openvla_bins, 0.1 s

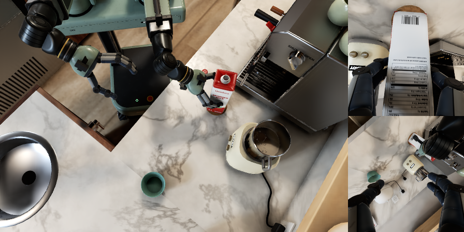R -155 -100 677, 77 45 45, 62 -67 -41, 93, tips 0 -56 146, 12 54 147, -12 54 147. L 168 -78 846, 80 36 47, 24 -92 30, 62, tips 0 44 145, 12 -35 147, -12 -35 146. Camera 894, -1 -32 -95

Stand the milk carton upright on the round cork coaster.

128 128 128 128 128 128 188 128 128 128 128 128 128 128 128 128 128 128 128 128 128 128 95 128 132 131 128 124 130 128 122 131
